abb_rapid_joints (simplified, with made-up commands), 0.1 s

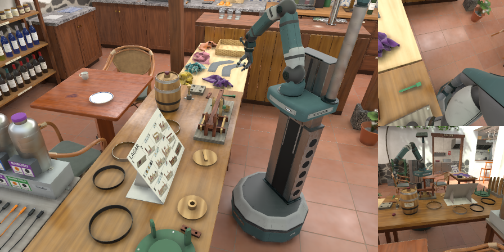R joints 94 21 113 41 99, 58 -478 271, 58 -20 -79, -78 13 -61, 23, tips 15 20 124, 15 73 126, 6 44 74. Torso joints 758. Base. Camera 1195 999 1049, -36 -73 -57, -90 44 0
MoveAbsJ [93.9,21.1,113.3,40.6,99.0], v10, fine, tool0;
g_MoveTo 22.9;
Set_thumb [14.8,20.4,124.4];
Set_index [15.4,73.1,125.7];
Set_middle [6.3,43.5,74.1];
Set_torso [758.3];
Set_base [0.0,0.0,0.0];

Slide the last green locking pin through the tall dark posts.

MoveAbsJ [94.0,22.2,114.7,35.6,96.4], v200, fine, tool0;
g_MoveTo 23.2;
Set_thumb [14.7,20.1,124.4];
Set_index [14.7,73.7,125.4];
Set_middle [6.2,43.1,74.0];
Set_base [-0.3,0.0,0.0];
